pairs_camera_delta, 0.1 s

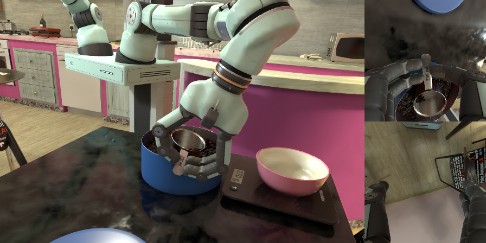R -677 -196 721, -6 94 33, 74 27 -62, 152, tips 0 -92 177, 15 90 178, -15 90 178. L -2 84 481, -42 80 42, -89 -46 0, 11, tips 0 19 159, 15 -14 160, -15 -13 159. Camera 1074, 6 -94 -33

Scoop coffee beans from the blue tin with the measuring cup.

R: position x=+0 y=+0 z=+0 index index_x=+0 index_y=+0 index_z=+0 middle middle_x=+0 middle_y=+0 middle_z=+0 | L: position x=+0 y=+0 z=+0 rotation rx=-0.1 ry=+0.0 rz=+0.0 grip=-11 thumb thumb_x=+0 thumb_y=-2 thumb_z=-2 index index_x=+0 index_y=+4 index_z=-2 middle middle_x=+0 middle_y=+0 middle_z=-1
